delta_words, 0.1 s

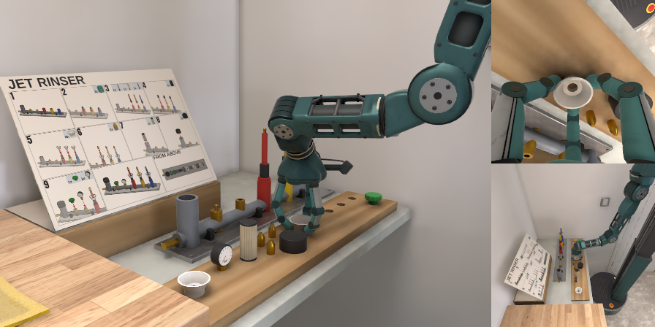R 116 362 917, 0 100 0, -50 0 -86, 36, tips 0 -27 152, 25 14 152, -21 12 153. Base. Camera 382, 0 25 97, 100 0 0

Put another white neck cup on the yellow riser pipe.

R tipaway 0 close 16t500503500i499500500m502499499 B500500500
